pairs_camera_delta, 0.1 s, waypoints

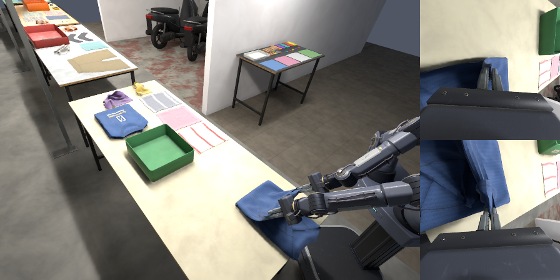R 457 251 1154, -61 39 69, -35 -91 21, 4. L 279 333 1035, -61 39 69, -34 -91 22, 7. Base. Camera 1045, 8 -76 -64

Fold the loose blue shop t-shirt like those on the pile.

R: position x=-4 y=-9 z=+9 rotation rx=-0.1 ry=+0.6 rz=+0.8 grip=-4 | L: position x=-4 y=-7 z=+6 rotation rx=+0.3 ry=-0.3 rz=-0.5 grip=-1 | base forward=-4 left=+16 turn_left=-0.5
